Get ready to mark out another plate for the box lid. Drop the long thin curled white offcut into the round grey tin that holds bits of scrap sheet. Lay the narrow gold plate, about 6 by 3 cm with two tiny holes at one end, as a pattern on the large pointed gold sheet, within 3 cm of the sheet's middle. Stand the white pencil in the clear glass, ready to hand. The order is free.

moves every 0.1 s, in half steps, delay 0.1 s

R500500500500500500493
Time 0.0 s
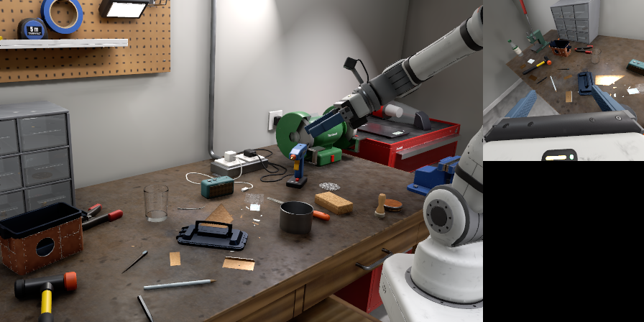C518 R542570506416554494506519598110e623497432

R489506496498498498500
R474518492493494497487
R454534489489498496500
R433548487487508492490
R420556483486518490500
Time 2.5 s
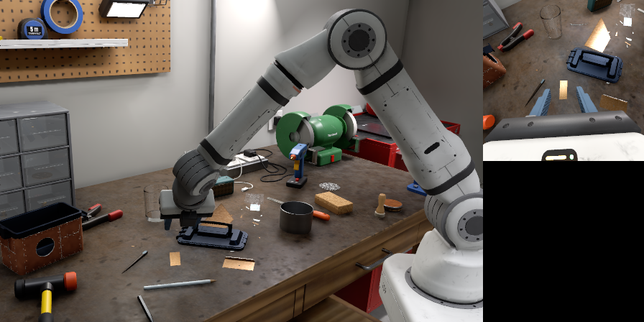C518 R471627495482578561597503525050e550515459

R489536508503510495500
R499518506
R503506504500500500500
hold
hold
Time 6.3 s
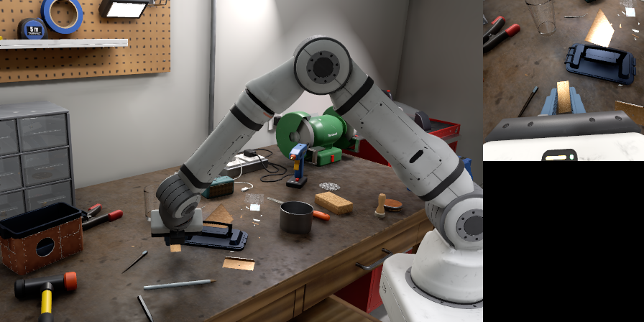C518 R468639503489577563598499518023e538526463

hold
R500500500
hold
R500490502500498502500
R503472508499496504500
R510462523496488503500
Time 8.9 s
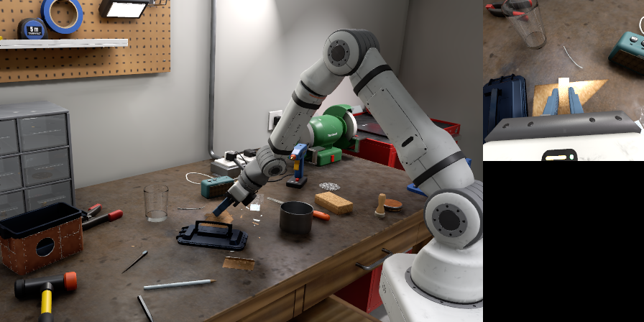C518 R490647561439577520532500595019e562525512

R500500498500500498496
R500498500
R500498500500502500497
hold
R500500500500500500497
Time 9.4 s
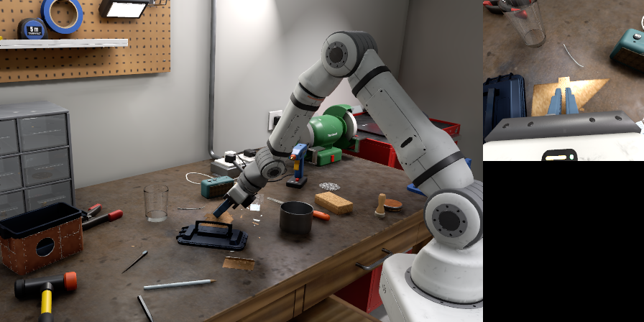C518 R490648561439577520532500595006e562525512

hold
hold
R500496500500500500537
R498494500500502500500
R494494503500504500500
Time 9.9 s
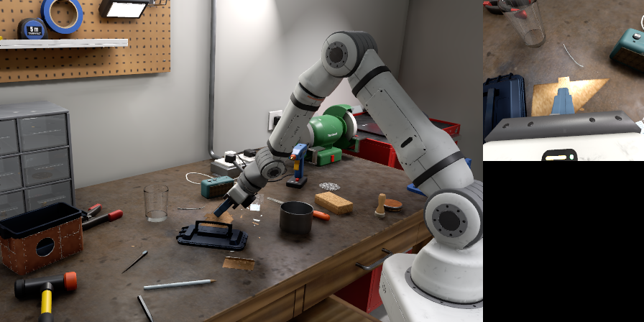C518 R490648561439577520532500595000e562525512

R492494503500504500500
R492496503500504500500
R490498504500504500500
R490502504500506500500
R492504503
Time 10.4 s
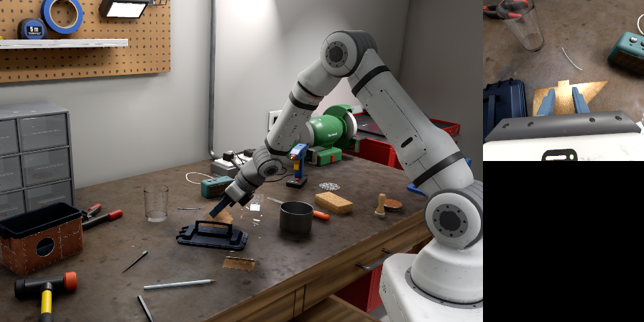C518 R488646562440577522535500594037e561525511

R496506503
R498510502
R500510500
R500508500
R500504500
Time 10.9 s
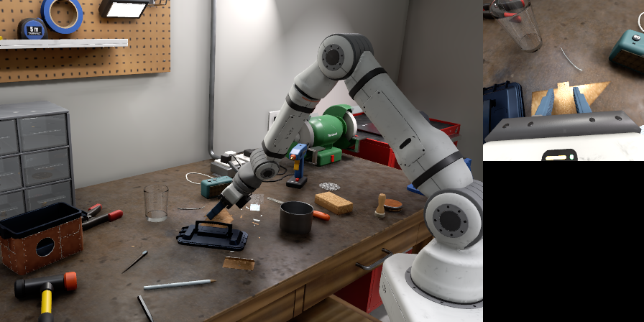C518 R486648563441577524537500593037e559527511

hold
hold
R500504500500500500496
hold
hold
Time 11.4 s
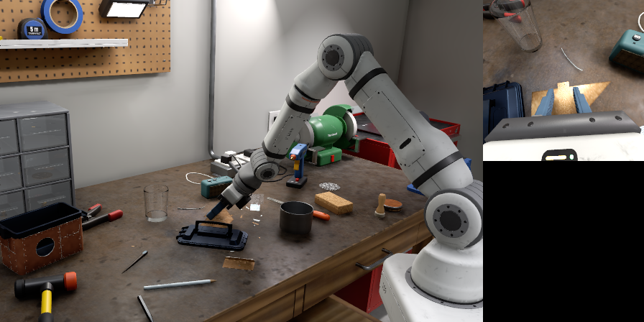C518 R486649563440577524537500593037e559527512

hold
R502504500500500500496
hold
R502504500500502498496
hold
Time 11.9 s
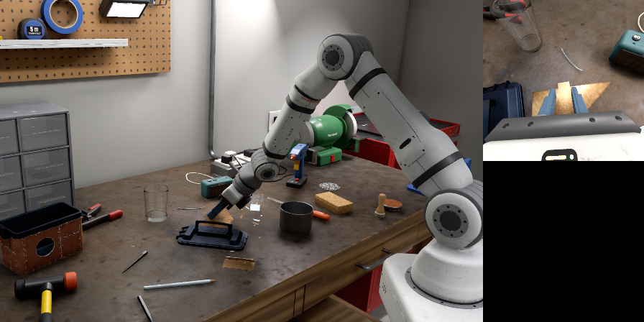C518 R486649563440576524537500593030e559527512

R500504500500500498496
hold
R500504500500500500496
hold
R500500500500500500496
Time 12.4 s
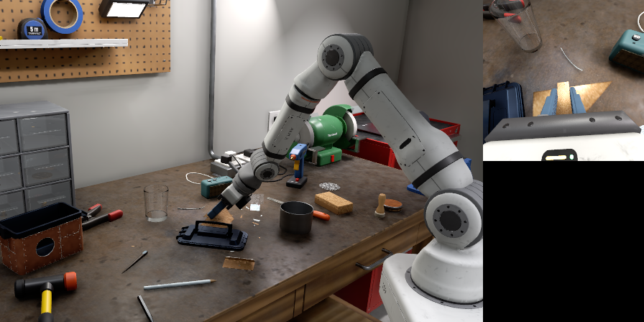C518 R486649563440577524538500593024e559527511

R502494500
R504488499500500498505
R510484496
R513490494
R517498493
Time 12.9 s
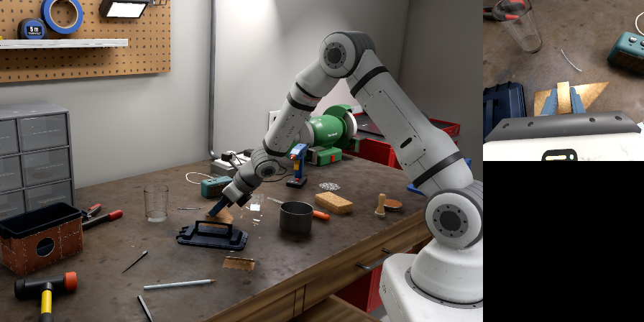C518 R487647562441577524538500593023e560525510

R515504495
R512508496
R506510497
R500510498
R500506500
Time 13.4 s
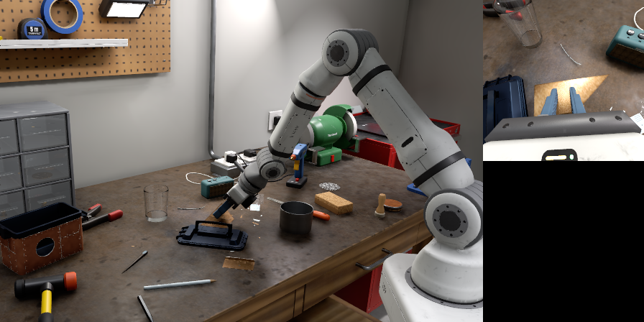C518 R491648561441577524538500593023e561525511

hold
hold
hold
R500500500500500500513
hold
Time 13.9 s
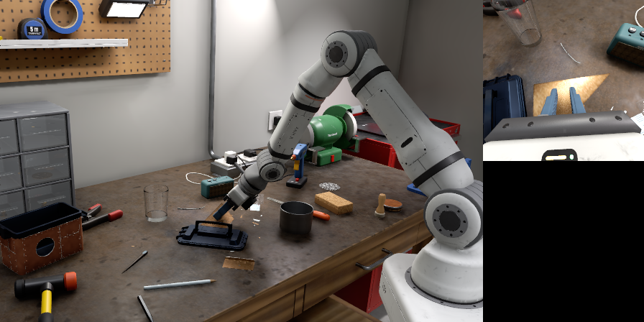C518 R491648561441577524538500593023e561525511

hold
hold
hold
hold
R500498500
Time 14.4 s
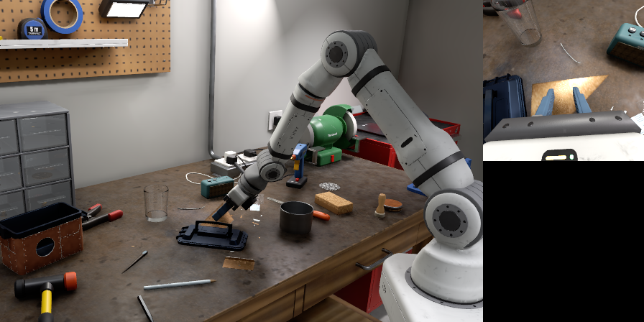C518 R491648561441577524538500593036e561525511

R500488500
R502472500500498502500
R500452502501492504500
R495438509501484506500
R482434523502476510500
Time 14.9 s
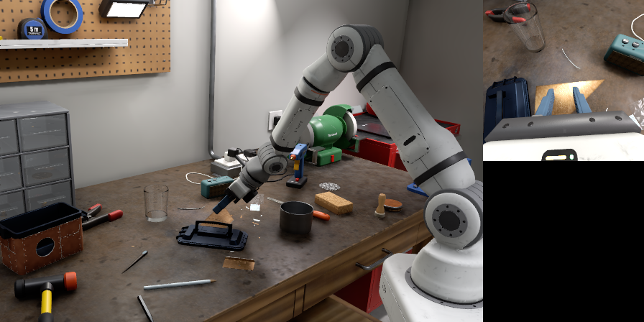C518 R490641561438576522534500594036e564522509

R470442537502470514503
R459456549502466514500
R454474552502466514500
R454500542502470512500
R458522527502474512500
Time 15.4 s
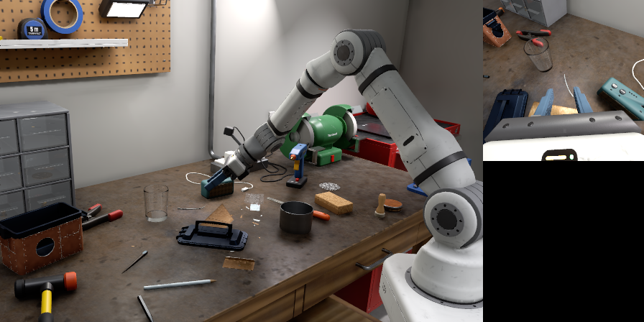C518 R481630572427568504507501600039e567525515

R470526513501484508500
R485520505501494504500
R496508499
hold
hold
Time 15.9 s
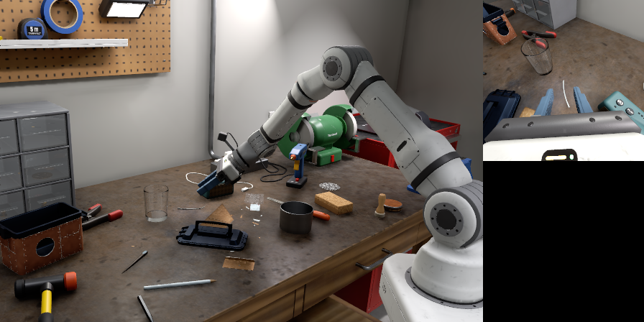C518 R476635575423564497497500600039e563534522

R492510499500498500493
R482526499500498500486
R471548499500496500500
R467560497500494500487
R475554496
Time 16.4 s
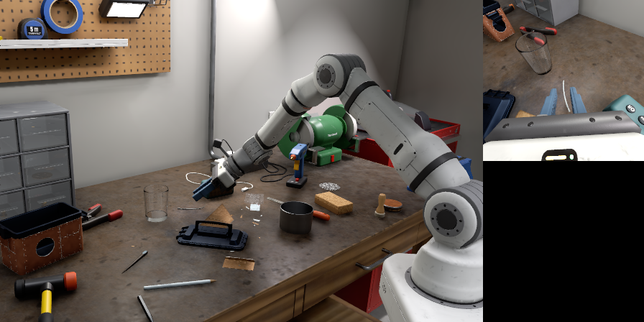C518 R472640574424564496495500600026e560538524

R486538498
R496520499
R498510500
hold
hold
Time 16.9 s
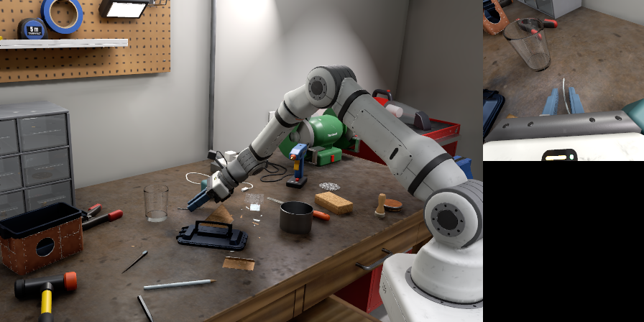C518 R468649574423564495493500600020e556546526

R500504500500500500492
hold
hold
hold
R498504502500500498495
hold
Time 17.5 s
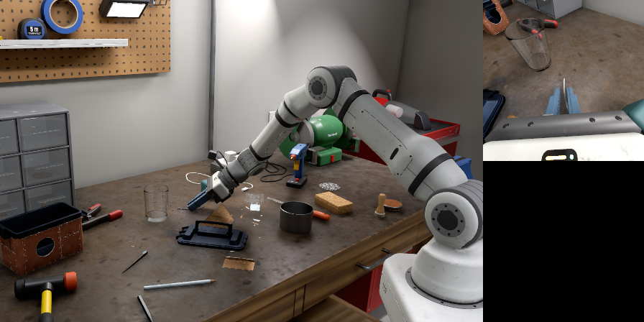C518 R468649574423564494493500600013e556546526

R500504500500500500497
hold
hold
hold
hold
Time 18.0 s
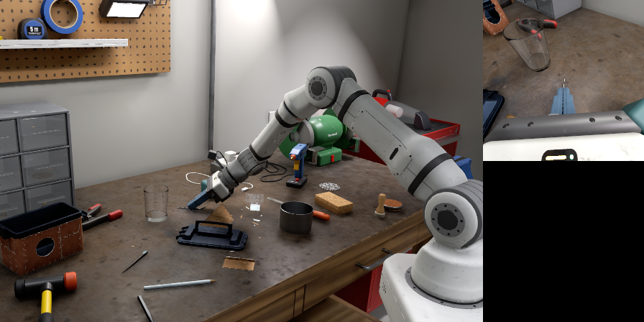C518 R468649574423564495493500600000e556546526

hold
hold
hold
hold
hold
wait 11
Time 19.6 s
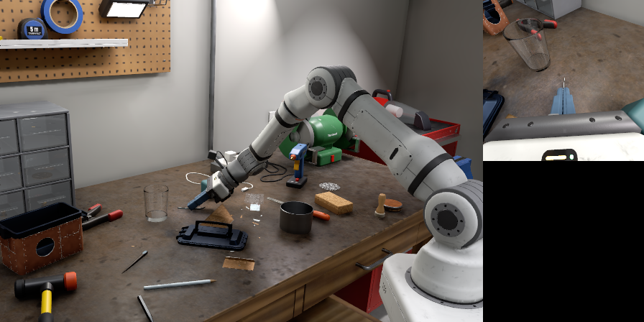C518 R468649574423564495493500600000e556546527

hold
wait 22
R500500498
R500492498
R500474500
R500450500
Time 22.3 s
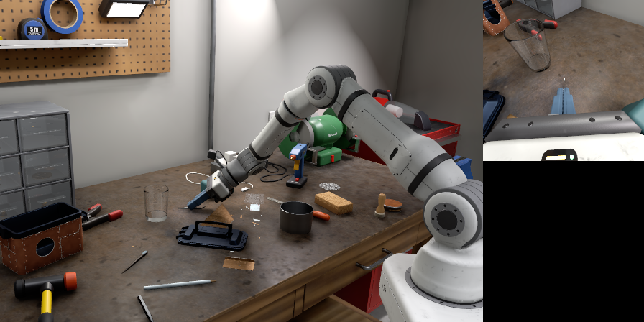C518 R468648574423564494493501600000e556545526

R500444500
R500456500
R500476500
hold
hold
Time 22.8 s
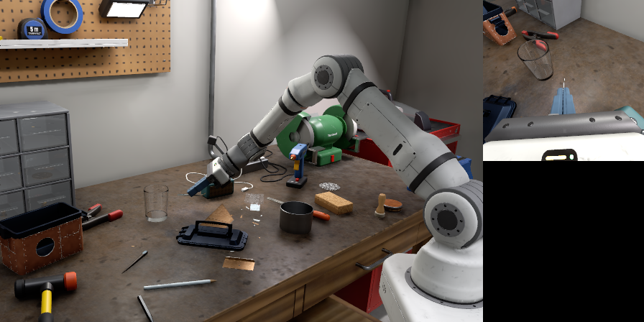C518 R468638574424564495493500600000e559539523

hold
R513488496
R533474491501498496500
R562464482503498491500
R583466474502498486500
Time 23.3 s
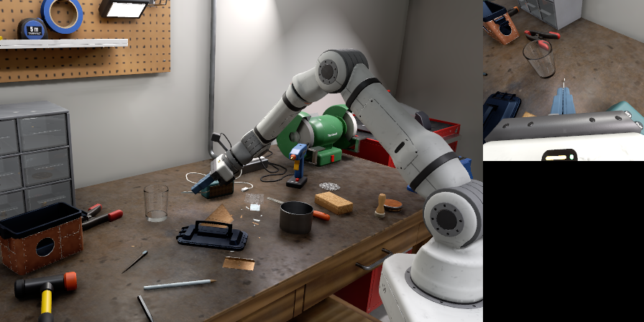C518 R473634573425566494492500600000e561536522

R594468468501496482500
R600468467501496480500
R602470469501496480500
R604470469503496479500
R604470469503496479500
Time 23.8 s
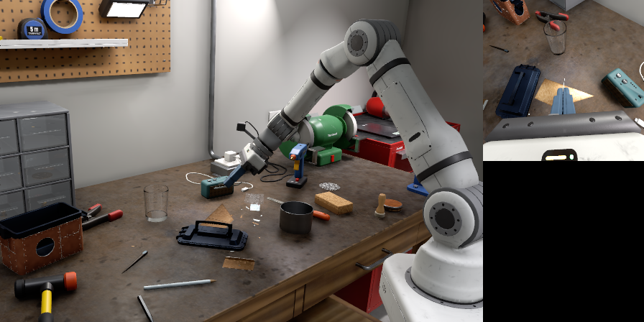C518 R498626565436577494490500599000e574519513

R604472467503496479500
R604474469500496478500
R604480469500496478500
R606492468502494477500
R604508467503494479500
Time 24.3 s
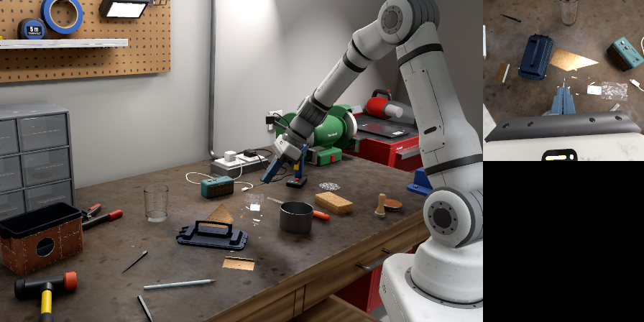C518 R525619557451587494486500599000e587506501

R591536473501496482500
R571564478499498484500
R543580489500498490500
R517576495
R504554499
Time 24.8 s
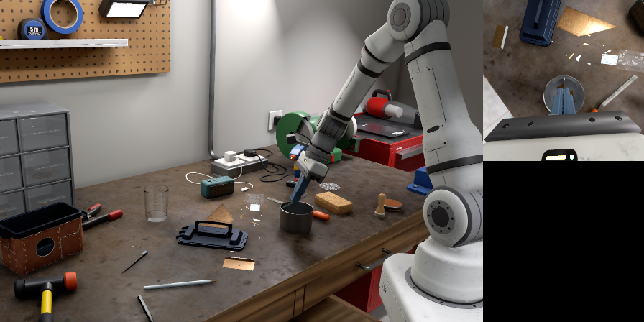C518 R544632551463592493484500599000e592505501

R502532500
R500514500
hold
hold
R500498500
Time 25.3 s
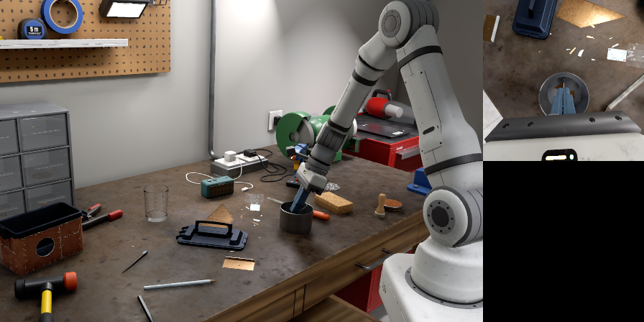C518 R544639551463593493483500599000e589508506

hold
hold
R500500500500500500520
hold
hold
hold
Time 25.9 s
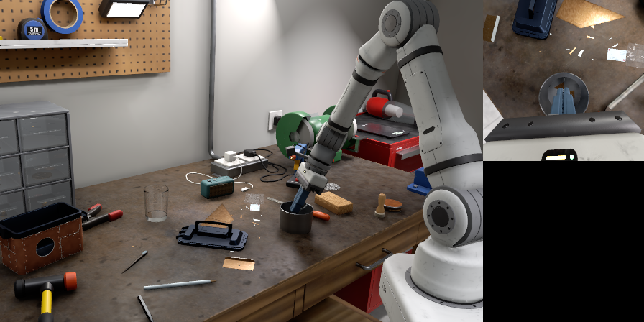C518 R544638551463593494483500599004e590508506

hold
hold
R500488500
R500468498
R487452482500500502500
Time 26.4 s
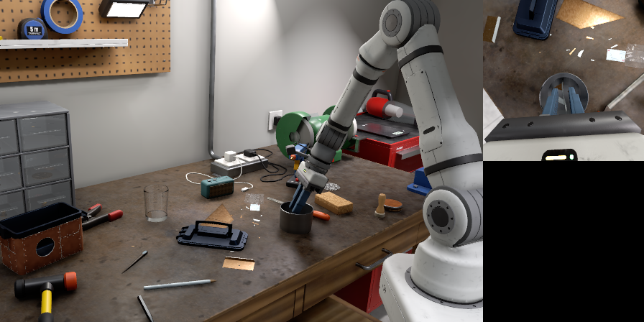C518 R544637551463593494483500599020e590508506

R466444453499500504500
R447452426497498509500
R437468411496496513500
R432484408496496515505
R430492406496496515500
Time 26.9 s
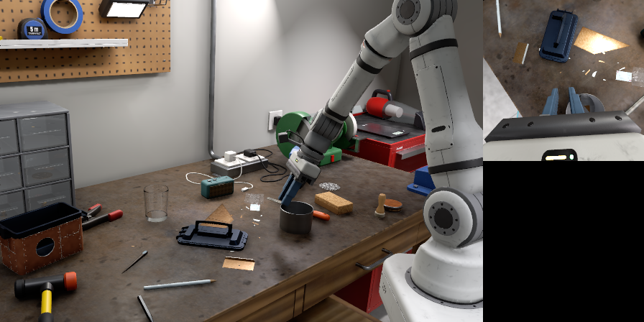C518 R533626535457590491482501598020e591501492

R429496404497496517510
R429500404497496517500
R429502404497498517505
R429502404496498515500
R431502404496496515505
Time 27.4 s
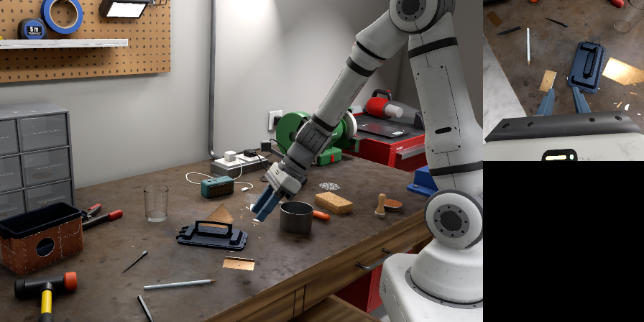C518 R514625510445583488479500598035e586500483

R432502406497496517500
R430506406495496517500
R428510406495496517500
R429518414496496515500
R435530426498498511500
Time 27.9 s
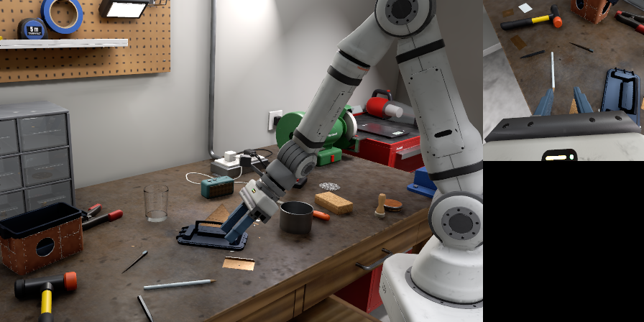C518 R496627485435574483476501597040e577501476

R451536447499498508500
R471532474
R489520494
R496508501
R498502500
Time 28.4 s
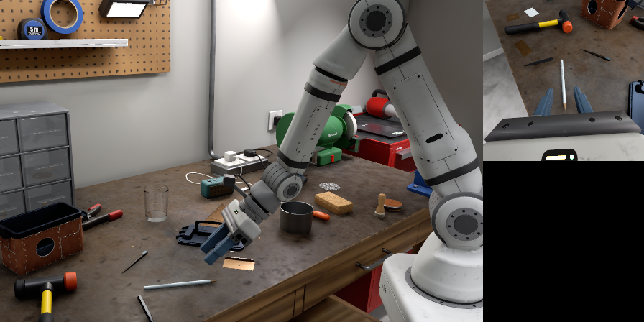C518 R487634476432571483475500597040e564507474

hold
hold
R493512497500500500493
R483526495500500500487
R473548494
R468562493500500500482
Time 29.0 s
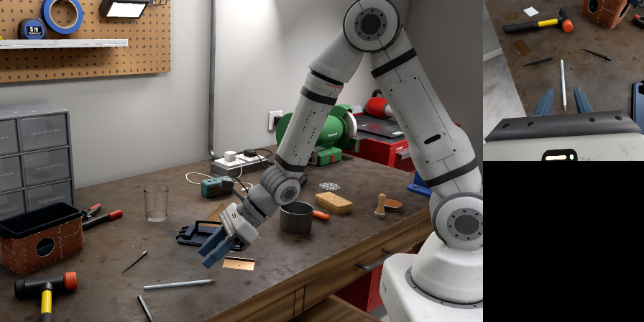C518 R486636476432571482475500597040e560509475

R475556494
R485540496
R496522499
R500512498
hold
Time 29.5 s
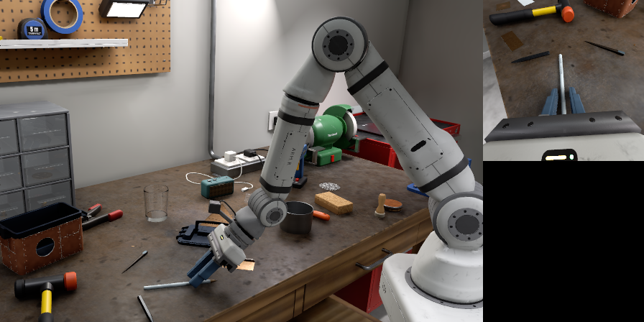C518 R480648474432571482475500597022e548518477

hold
R500504500500500500492
hold
hold
R498504502500500498494
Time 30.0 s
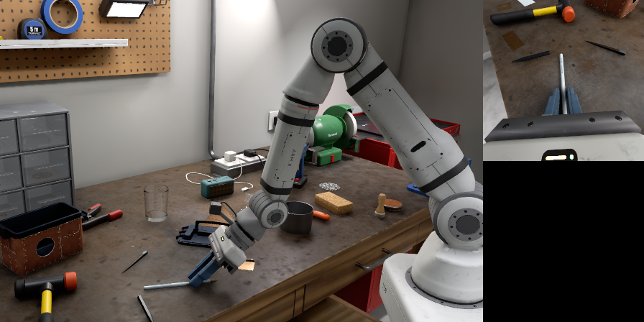C518 R480649474431570482475500597015e548519477

hold
R497504505502500500497
R498504502
R498504500500502498497
R500500500
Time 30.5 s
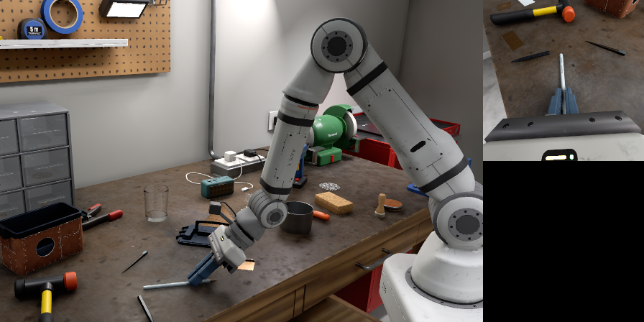C518 R480649474431570482474500597007e548519477

R500492500
R500474500
R500450500
R500444500
R500456500
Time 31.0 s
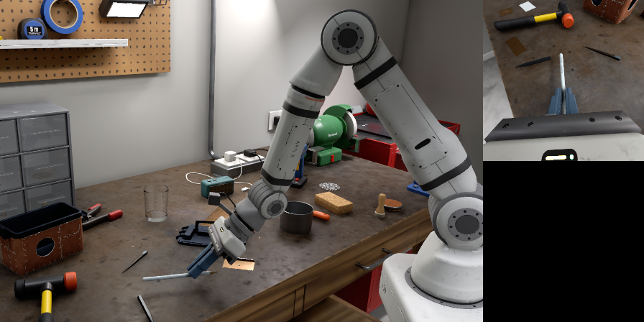C518 R480642474432571482475500597007e552515476

R500476502
hold
hold
hold
R494482513505500503500
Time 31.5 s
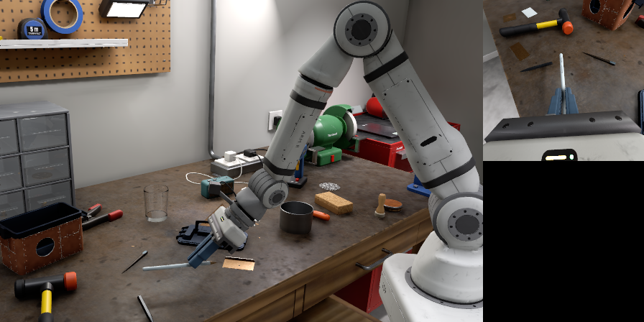C518 R480637474432571482475500597007e557511474

R488464528511500506500
R483454545523498504500
R479456554532496499500
R477460557536494494500
R481466554537492492500
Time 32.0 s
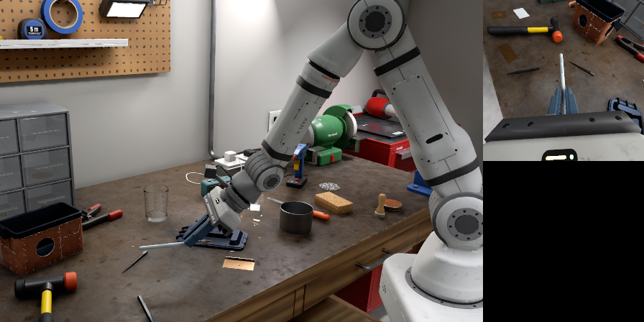C518 R476629483431571492474485595007e563507474

R481466554539492490500
R481466554537492488500
R481464556536494486500
R481462560536494484500
R481462558534494482500
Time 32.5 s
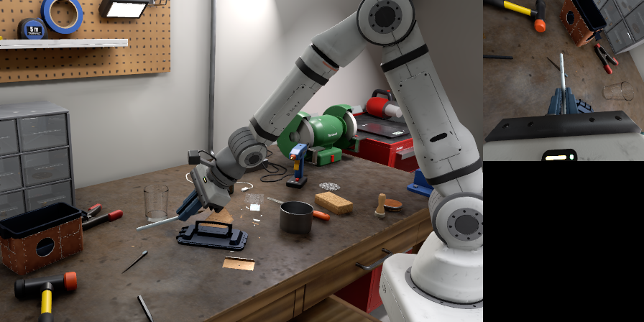C518 R471620499439578514463456582007e567505472

R479462558531494481500
R479462558531494479500
R480460560531494477500
R480458564530494475500
R480458566530496473500
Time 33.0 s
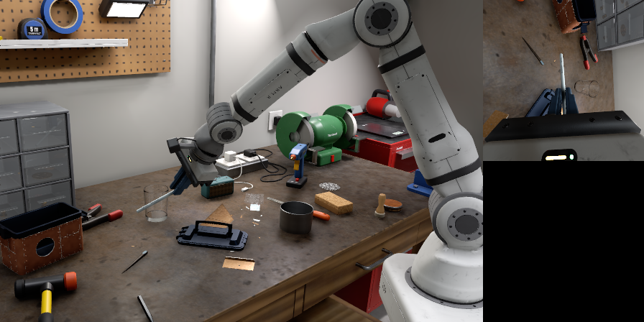C518 R465610514453581534449443564007e565506473

R479458566528496471500
R479456566526496471500
R479456568523498470500
R477454571521498466500
R476456575518500465500
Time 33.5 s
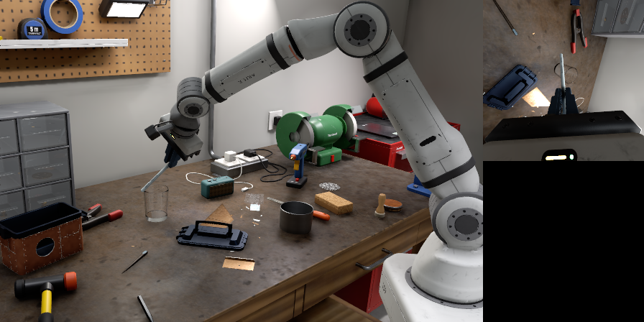C518 R460598532473581552431446549007e558511476

R475462581514502463500
R474480585510502464500
R471504584506502463500
R477544569502504465500
R484578551499504470500
